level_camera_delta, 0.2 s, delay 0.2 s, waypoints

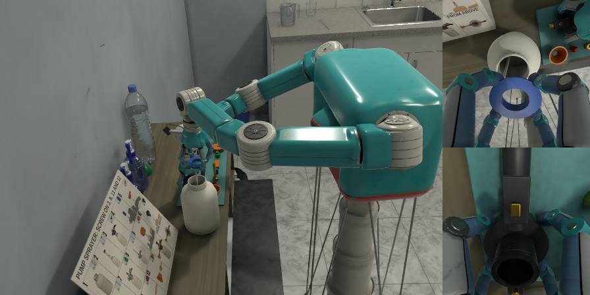R -184 953 1271, -2 100 0, 68 1 -73, 70, tips 0 -42 123, 42 0 123, 0 42 123, -42 0 123. L -134 734 1092, -3 100 0, -50 -2 87, 45, tips 0 28 122, 29 0 122, 0 -30 122, -29 0 122. Base. Camera 981, -4 53 85, 100 8 0

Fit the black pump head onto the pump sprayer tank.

R500500500499501499482t500517496i474500493m500474493r526500493 L494540500497500496486t500488495i481498493m502521491r518498494 B500500500
